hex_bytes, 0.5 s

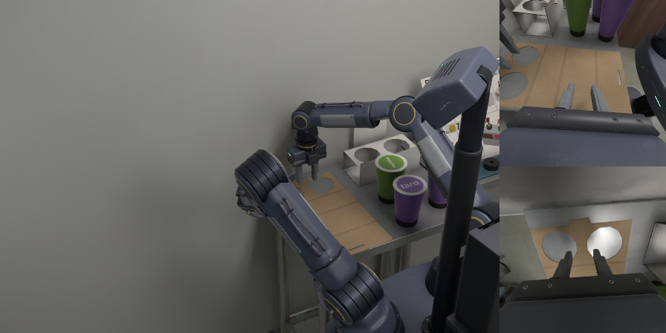R 99 1234 1636, 0 100 -1, 91 0 41, 40. L 98 1215 1435, 72 62 32, 41 0 -91, 32. Base. Camera 1283, -4 58 81, 100 6 0

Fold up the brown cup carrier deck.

8048008E7800800800A2974A80788D800800800B67800800800
